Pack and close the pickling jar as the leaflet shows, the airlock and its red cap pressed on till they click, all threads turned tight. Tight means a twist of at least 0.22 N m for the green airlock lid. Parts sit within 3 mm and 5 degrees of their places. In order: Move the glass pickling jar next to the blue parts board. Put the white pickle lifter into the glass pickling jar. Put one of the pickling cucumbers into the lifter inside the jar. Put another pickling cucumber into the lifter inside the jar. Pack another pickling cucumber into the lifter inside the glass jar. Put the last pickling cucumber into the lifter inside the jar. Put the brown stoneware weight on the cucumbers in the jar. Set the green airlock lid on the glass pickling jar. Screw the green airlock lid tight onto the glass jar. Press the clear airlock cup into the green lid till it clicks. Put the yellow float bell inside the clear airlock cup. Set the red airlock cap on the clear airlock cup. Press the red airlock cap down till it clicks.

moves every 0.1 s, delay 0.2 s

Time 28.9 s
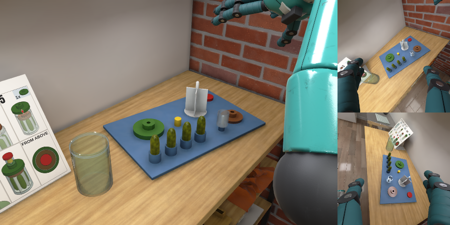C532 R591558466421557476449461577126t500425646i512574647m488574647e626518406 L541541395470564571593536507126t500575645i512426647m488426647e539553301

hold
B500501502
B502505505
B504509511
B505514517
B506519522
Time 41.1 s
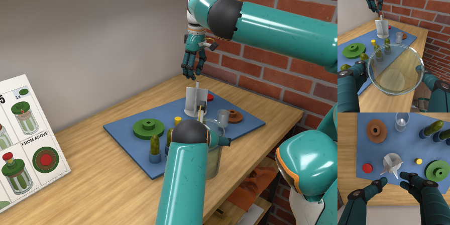C532 R526609493500600500437500423026t500478646i512521647m488521647e535542419 L527619407525558578595500469091t500557645i512450647m488449647e507603289

L499510499
L500504500
L500501500
hold
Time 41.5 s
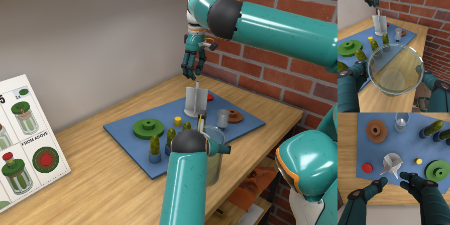C532 R526609493500600500437500423026t500478646i512521647m488521647e535542419 L527624407525558578595500469091t500557645i512450647m488449647e508605288

hold
L500501500t500475499i500519499m500520499
Lt500492501i500507500m500507500
L500500499t500501500i500499500m500499500
Lt500502500i500498500m500498500
Lt500503500i500497500m500497500
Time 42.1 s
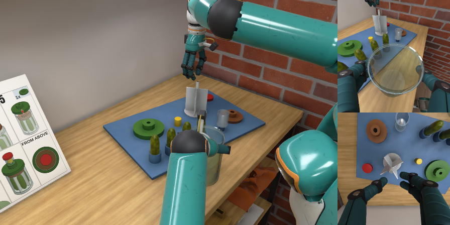C532 R526609493500600500437500423026t500478646i512521647m488521647e535542419 L527624407525558578595500469093t500559645i512449646m488448646e508605288

Lt500504500i500497500m500497500
Lt500509500i500488500m500488500
Lt500510500i500482500m500484500
Lt500507500i500487500m500488500
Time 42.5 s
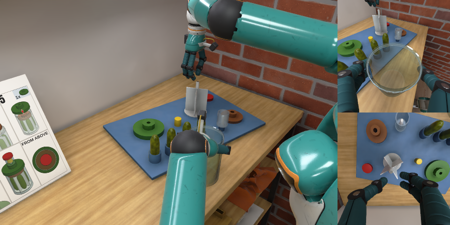C532 R526609493500600500437500423026t500478646i512521647m488521647e535542419 L527624407525558578595500469105t500564645i512442647m488442647e508605288

Li500496500m500495500
hold
L500500500t500499500m500501500
hold
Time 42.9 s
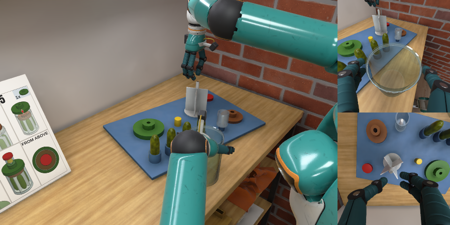C532 R526609493500600500437500423026t500478646i512521647m488521647e535542419 L527624407525558578595500469123t500571645i512430647m488430647e508605288

hold
L500499499
L498493491
L495487481
L492481469502499500500e496489469
L492481463504497500500
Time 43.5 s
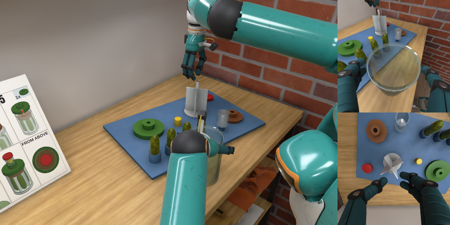C532 R526609494500600500437500423026t500478646i512521647m488521647e535542419 L526622404525558578595500469122t500570645i512431647m488431647e507604284

L499495470510491500500
R501501500 L509514481515485499500
R505506501 L514522487519482499500
R508510502 L514523488521482500500
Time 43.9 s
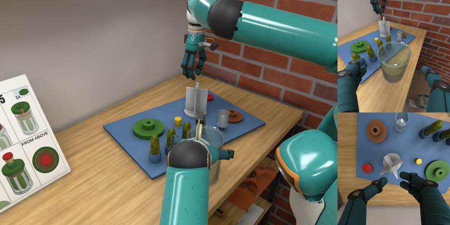C532 R526609493500600500437500423026t500478646i512521647m488521647e535542419 L524618392518549585598502478122t500570645i512431647m488431647e514610267

R507513501500499500500 L514523489520482500500
R504512501 L513524490519483500500
R502512501 L511524493518485500500
R500511500 L508525497515488500500
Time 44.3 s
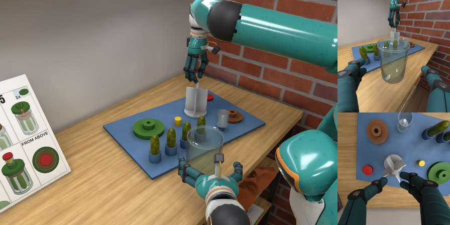C532 R528613494500600500437500422026t500478646i512521647m488521647e534545420 L530626387494521597600503506122t500570645i512431647m488431647e547632257

R499507500 L504522503509493500500
R500503500 L500518507
L498510506501499500500
L499504503
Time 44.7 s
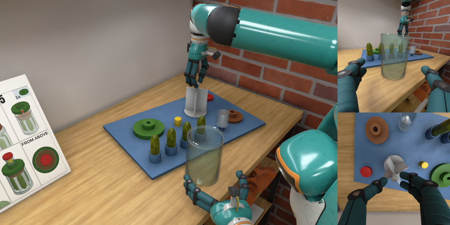C532 R528617494500600500437500422026t500478646i512521647m488521647e534547420 L533635387480504598598500520122t500570645i512431647m488431647e563637257

hold
hold
Rt500505500i500495500m500495500
Rt500506500
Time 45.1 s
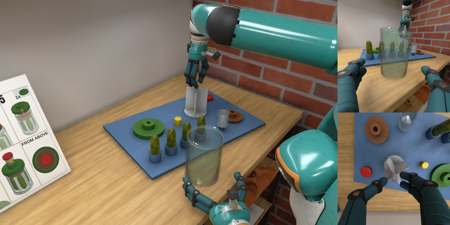C532 R529617494500600500437500422026t500478646i512521647m488521647e534547420 L532637388480503598598500520122t500570645i512431647m488431647e563637258

Rt500506500i500495500m500495500
Rt500506500i500494500m500494500
Rt500506500i500494500m500494500
Rt500506500i500494500m500494500
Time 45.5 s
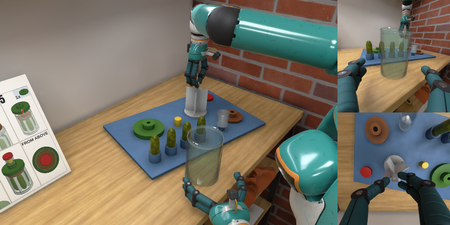C532 R528617494500600500437500422014t500485646i512515647m488515647e534547420 L532637388480503598598500520122t500570645i512431647m488431647e563637258

Rt500506500i500494500m500494500
Rt500501500i500499500m500494500
Rm500494500
Rt500505498i500495498m500498499
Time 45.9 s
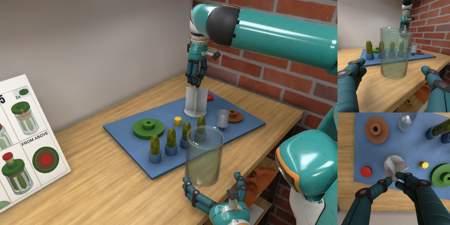C532 R528617494500600500437500422004t500489647i512512648m488508647e534547420 L532637388480503598598500520122t500570645i512431647m488431647e563637258

Rt500509496i500492497m500497497
hold
Ri500491497
hold
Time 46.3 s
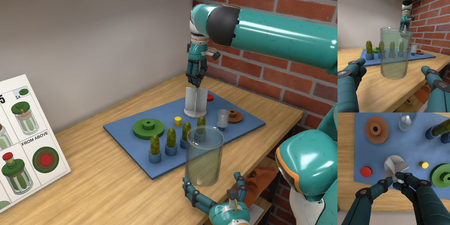C532 R528617494500600500437500422000t500491645i512512647m488504645e534547420 L532637388480503598598500520122t500570645i512431647m488431647e563637258

hold
R499488500e501490499
R499478500501499501500
R496477501503494505500
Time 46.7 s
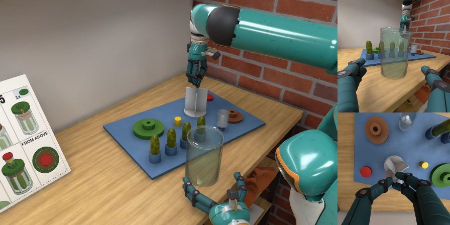C532 R528615494500600500437500422000t500491645i512512648m488503644e534545420 L532637388480503598598500520122t500570645i512431647m488431647e563638258

R494484502505489509500
R491489504507486511500
R491493504508485512500
R493496503507488510500
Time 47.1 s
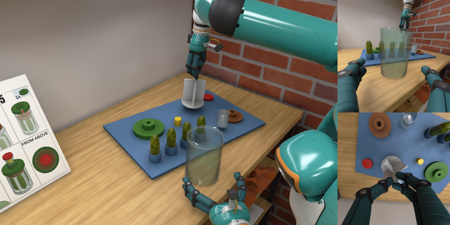C532 R526608495489599506448500414000t500491645i512512648m488503644e535539417 L532637388480503598598500520122t500570645i512431647m488431647e563638258

R495497502505492507500
R496499502503494505500
R499499504503495505500e494526498
R498498504503494506500e489568496
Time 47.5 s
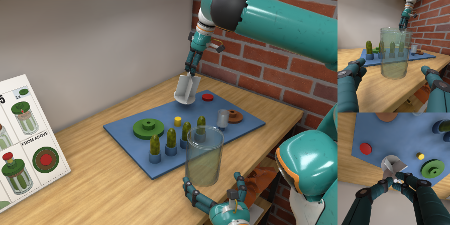C532 R523607496476596512461502408000t500491645i512512648m488503644e535536415 L532637388480503598598500520122t500570645i512431647m488431647e563638258

R492499501504491507500e494592500
R489498500505489509500t500506498i500490496e504584507
R491497501506487510500e512569513
R491497503507486512500e517559518
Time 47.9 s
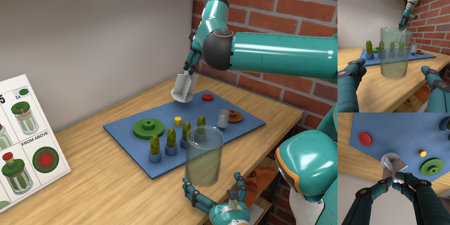C532 R520605498465593515472505404000t500491645i512512648m488503644e533568416 L532637388480503598598500520122t500570645i512431647m488431647e563638258

R490497504508484513500e521551521
R490497505508484514500e523543522
R491496505508484514500e523536522
R491496505508483514500e524532522
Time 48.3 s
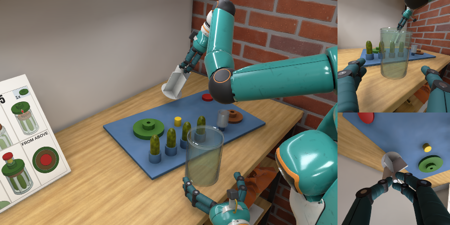C532 R516604500447583516492514401000t500491646i512511647m488503644e542590423 L532637388480503598598500520122t500570645i512431647m488431647e563637258

R490496505508483514500e524528522
R490495505508484514500e526524521
R492494501507484512500e525520520
R496487492504485508500e525516522
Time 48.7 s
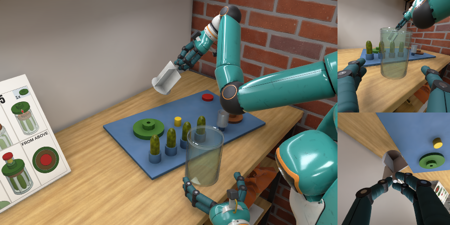C532 R511602501429570511513528405000t500490646i512511647m488503644e552602432 L532637388480503598598500520122t500570645i512431647m488431647e563638258

R500484483501486503500e538520531
R504481475499486499500e551518542
R509477463496487493500e560505552
R512474453494487488500e557486555
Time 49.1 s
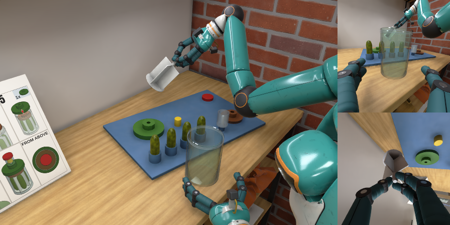C532 R511595495425566498531532411000t500490646i512511647m488503644e569610445 L532637388480503598598500520122t500570645i512431647m488431647e563638258

R514473448493488485500e545470550
R514473446493488484500e531460542
R514474445495489485500e517457532
R513474444498491485500e508455524
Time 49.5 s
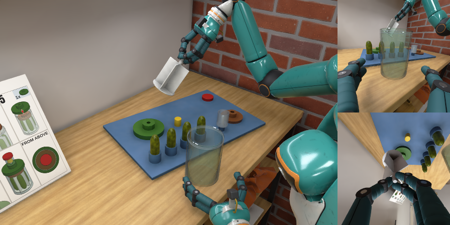C532 R516585473443580479552515416000t500490646i512511647m488503644e589599465 L532637388480503598598500520122t500570645i512431647m488431647e563637258

R511479442501492485500e501452519
R510482439504493485500e496447515
R508487438508494485500e487444509
R507489437511495487500e477442501
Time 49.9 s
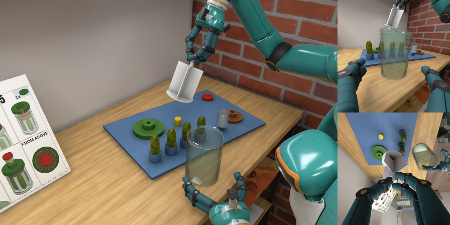C532 R521577448466591475563502423000t500490646i512511647m488503644e590579474 L532637388480503598598500520122t500570645i512431647m488431647e563637258

R506491437512496487500e467444491
R506492439512496487500e461447483
R505493446511497489500e462453478
R505497455509497491500e468462477
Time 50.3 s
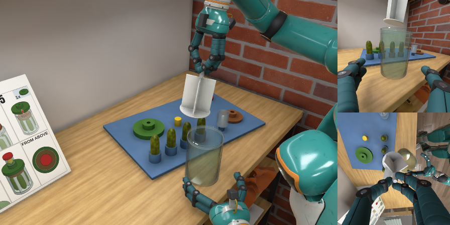C532 R524574422488599490568501427000t500491646i512511647m488503644e577555471 L532637388480503598598500520122t500570645i512431647m488431647e563637258

R504501467506498494500e478473482
R502506477503499497500e487482488
R501510483501499498500e493488493
R500510486e497489495
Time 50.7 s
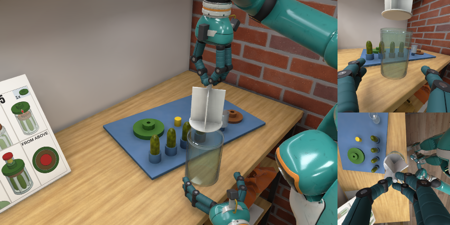C532 R525576407499600500570500429000t500491646i512511647m488503644e566543464 L532637388480503598598500520122t500570645i512431647m488431647e563638258

R500512489500500500500t500506498m500500501e499491496
R500511492t500503499i500492497m500502501e500493498
R500506496i500493497m500502501e501495499
hold
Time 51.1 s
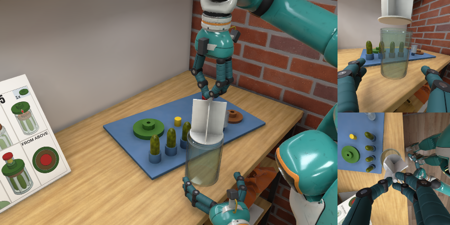C532 R525580402500600500570500429000t500490646i512511647m488504645e565539462 L532637388480503598598500520122t500570645i512431647m488431647e563637258

hold
hold
hold
hold
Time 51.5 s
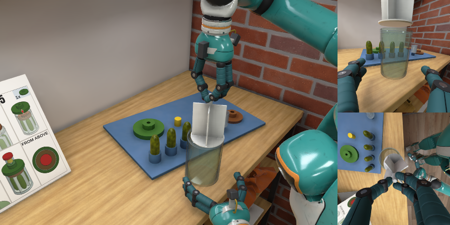C532 R525581402500600500570500429001t500490646i512511647m488505645e566538462 L532637388480503598598500520122t500570645i512431647m488431647e563637258

hold
hold
hold
R501500505
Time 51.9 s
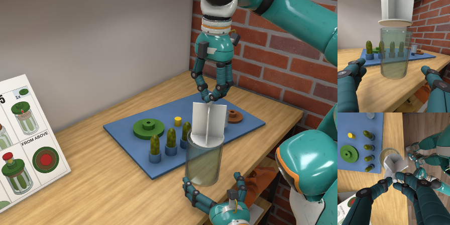C532 R525581402500600500570500429001t500490646i512511647m488505645e566538462 L532637388480503598598500520122t500570645i512431647m488431647e563637258

R501501509499500501500
R502501511498500502500
R502501511
R501501511499500502500
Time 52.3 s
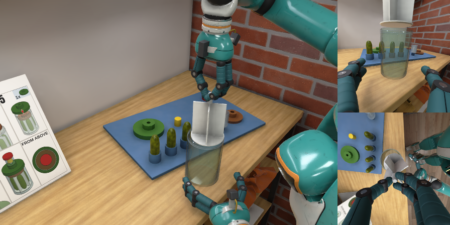C532 R525581405498600498570500429001t500490646i512511647m488505645e569539464 L532637388480503598598500520122t500570645i512431647m488431647e563637258

R501501510
R501501506499500501500
hold
Rt500505498
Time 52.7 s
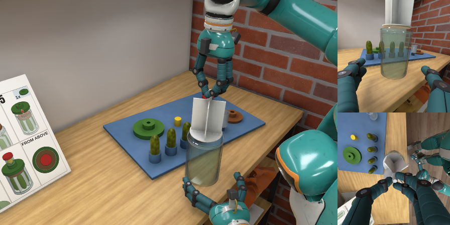C532 R526582409496600497570501429001t500490646i512511647m488505645e573540467 L532637388480503598598500520122t500570645i512431647m488431647e563637258

Rt500506497i500492497m500499500
R500499500t500507497
Ri500491496m500498499
R500500500
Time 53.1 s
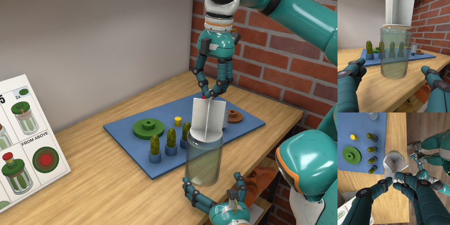C532 R526582409496600497570501429000t500491646i512511647m488505645e573540467 L532637388480503598598500520122t500570645i512431647m488431647e563637258

R500502500
R500505500i500491497
R500506500
R500506500
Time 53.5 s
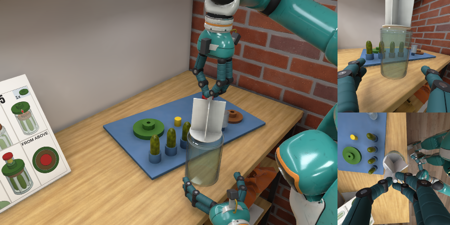C532 R526583409496600497570501429000t500491646i512511647m488503644e573540467 L532637388480503598598500520122t500570645i512431647m488431647e563637258

R499506500
R500506500
R500505500
hold
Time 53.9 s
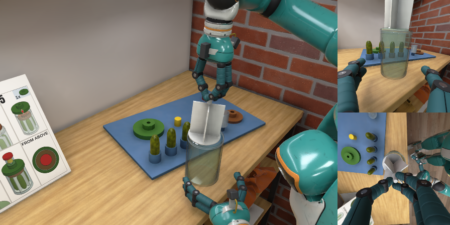C532 R526585408496600497570501429000t500492645i512512647m488503644e573541468 L532637388480503598598500520122t500570645i512431647m488431647e563637258

hold
hold
hold
hold
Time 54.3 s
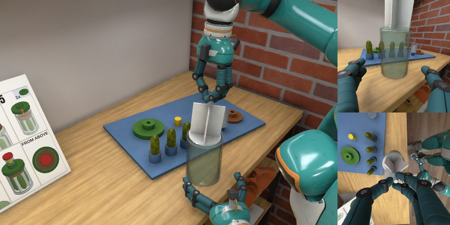C532 R526586409496600497570500429000t500491646i512512647m488503644e573542468 L532637388480503598598500520122t500570645i512431647m488431647e563637258

R500496500
R500493500
R500491500
R500492500
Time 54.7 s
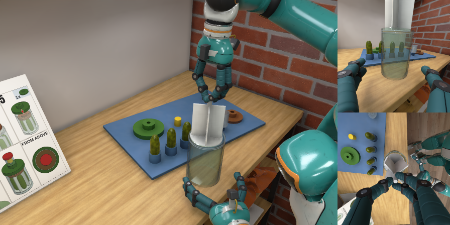C532 R526584409496600497570500429000t500491646i512512647m488503644e573541467 L532637388480503598598500520122t500570645i512431647m488431647e563637258

R500492500t500505498i500490496
R500492500
hold
hold
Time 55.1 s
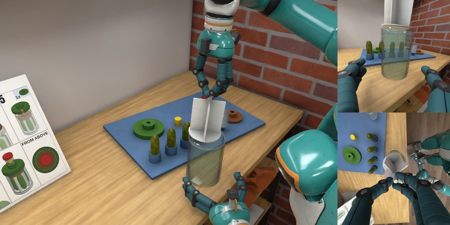C532 R526581409496600497570501429000t500491646i512511647m488503644e573540467 L532637388480503598598500520122t500570645i512431647m488431647e563637258

hold
R500501500499500499500
R501501500498500497500
R501501500498500497500
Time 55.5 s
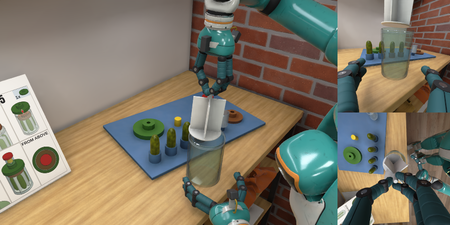C532 R526581409497600496570500429000t500491646i512511647m488503644e573540467 L532637388480503598598500520122t500570645i512431647m488431647e563637258

R501501500499500497500
hold
hold
hold
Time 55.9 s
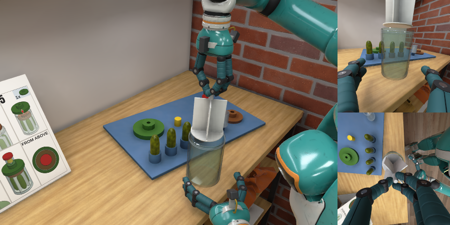C532 R527581409501600494570495429000t500491646i512511647m488503644e573541467 L532637388480503598598500520122t500570645i512431647m488431647e563637258

R502502499
R503504499
R502505499
R500506500
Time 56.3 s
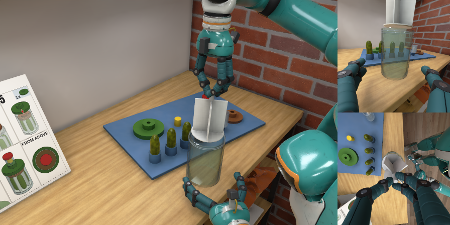C532 R527582408501600494570496429000t500491646i512511647m488503644e573541467 L532637388480503598598500520122t500570645i512431647m488431647e563637258

R500508500
R500507500
R500504500
hold
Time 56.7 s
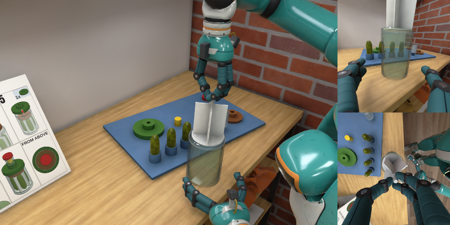C532 R527585408501600494570496429000t500491646i512511647m488503644e573542468 L532637388480503598598500520122t500570645i512431647m488431647e563637258

hold
hold
R500510500
R500520500
R501530499e502512504
